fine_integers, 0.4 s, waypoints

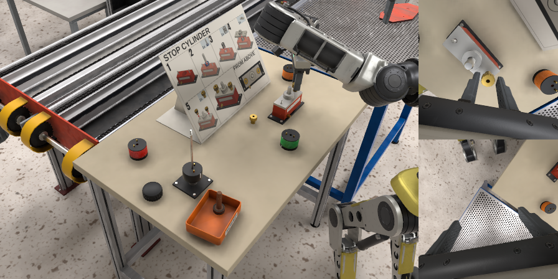R 402 -32 1092, 0 0 -100, 0 100 0, 110. L 391 291 889, 0 0 -100, 97 -22 0, 32. Base. Camera -681 773 1699, 72 -12 -68, -17 -99 0
40198,-3217,109218,-9,-31411,-14,11000,39118,29116,88894,-24552,-19577,16,3179,0,0,0

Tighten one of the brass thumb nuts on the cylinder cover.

40163,-3194,109244,-7,-31411,-12,11000,39069,29067,88792,-13603,-28312,6,3179,9,-6,-5
